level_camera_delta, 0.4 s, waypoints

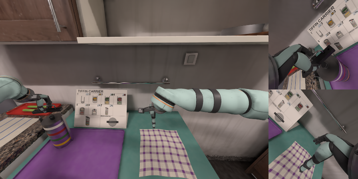R 91 333 353, 0 100 0, 4 0 100, 81, tips 13 -10 103, 18 89 104, 3 90 105. L -480 307 398, 0 100 0, 18 0 -98, 17, tips 12 -24 104, 17 -53 105, 3 -54 105. Base. Camera 579, 0 43 90, 100 1 0

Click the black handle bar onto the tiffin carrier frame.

R499500501500500500500 L501517501500500500485t501481494i501511496m500507498 B500500500
